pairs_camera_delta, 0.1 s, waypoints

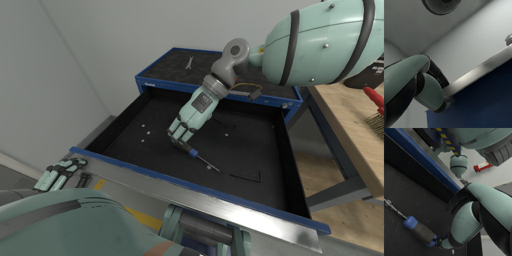R -13 14 377, -31 45 83, -58 60 -55, 54, tips 15 12 125, 21 81 126, 4 82 125, -12 82 122. L -281 104 339, 29 -72 63, 0 66 75, 12, tips 14 -36 123, 17 -62 124, 4 -63 124, -13 -63 121. Camera 397, 0 -68 -73

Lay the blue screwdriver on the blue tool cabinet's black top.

R: position x=+1 y=+14 z=+13 rotation rx=+0.1 ry=+0.0 rz=+0.0 thumb thumb_x=+0 thumb_y=+0 thumb_z=+0 index index_x=+0 index_y=+0 index_z=+0 middle middle_x=+0 middle_y=-1 middle_z=+0 ring ring_x=+0 ring_y=+0 ring_z=+0 | L: position x=+0 y=+1 z=+2 rotation rx=-1.0 ry=+0.0 rz=-0.1 grip=-12 thumb thumb_x=+5 thumb_y=-36 thumb_z=-19 index index_x=+3 index_y=+26 index_z=-12 middle middle_x=+1 middle_y=+13 middle_z=-5 ring ring_x=+1 ring_y=+6 ring_z=-2
